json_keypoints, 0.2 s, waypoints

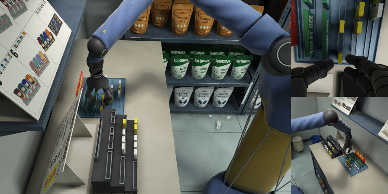R 141 -986 96, 0 1 -100, -34 94 1, 23, tips 0 -23 176, 15 22 178, -15 22 178. Base. Camera 947 -506 1037, -69 -20 -70, -32 95 5
{"arm": {"points": [141.2, -987.2, 215.5, 148.0, -1006.4, 95.3, 133.6, -966.1, 95.7], "thumb": [0.0, -23.4, 176.3], "index": [15.2, 22.0, 178.4], "middle": [-15.2, 21.7, 178.4]}, "base": [0.0, 0.0, 0.000]}

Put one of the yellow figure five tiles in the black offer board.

{"arm": {"points": [140.8, -985.2, 202.1, 147.5, -1005.5, 82.1, 133.1, -965.1, 82.1], "thumb": [0.0, -23.1, 176.3], "index": [15.2, 22.0, 178.5], "middle": [-15.2, 21.8, 178.4]}}
